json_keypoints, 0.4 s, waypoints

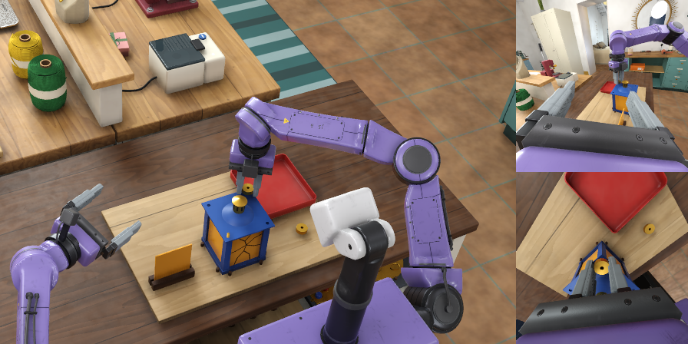R 528 -77 159, 0 0 -100, -57 -82 0, 26. L 457 266 308, 43 -90 -7, -87 -40 -29, 94. Camera -581 657 1566, 58 -39 -71, -47 -88 10
{"right": {"points": [528.4, -77.5, 278.7, 540.8, -58.4, 158.7, 514.8, -96.2, 158.8]}, "left": {"points": [404.9, 373.8, 316.3, 407.2, 243.4, 291.5, 506.5, 288.7, 324.5]}}

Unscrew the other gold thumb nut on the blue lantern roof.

{"right": {"points": [529.0, -77.3, 279.1, 522.9, -62.2, 159.1, 534.2, -92.0, 159.1]}, "left": {"points": [405.0, 373.9, 316.2, 407.4, 243.4, 291.5, 506.6, 288.8, 324.4]}}
